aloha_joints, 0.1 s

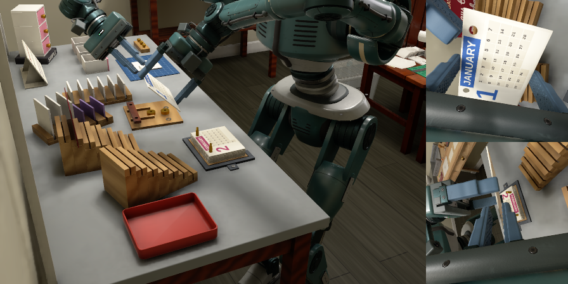R joints 109 57 -111 89 -26 75 -25, 456 -185 1042, -20 78 -59, 62 -37 -70, 16. L joints 115 4 -108 110 -120 59 1, 438 -123 999, 60 -36 -71, -61 36 -70, 99. Torso joints 354. Base. Camera 1125 682 1464, -63 -59 -51, -68 73 0
[2.006, 0.068, -1.883, 1.922, -2.095, 1.027, 0.024, 0.90, 1.908, 0.990, -1.938, 1.547, -0.450, 1.315, -0.438, 0.15, 0.354, 0.000, 0.000, 0.000]

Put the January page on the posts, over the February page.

[2.005, 0.066, -1.883, 1.928, -2.078, 1.031, 0.020, 0.85, 2.001, 1.002, -1.940, 1.532, -0.508, 1.335, -0.452, 0.15, 0.355, 0.000, 0.000, 0.000]
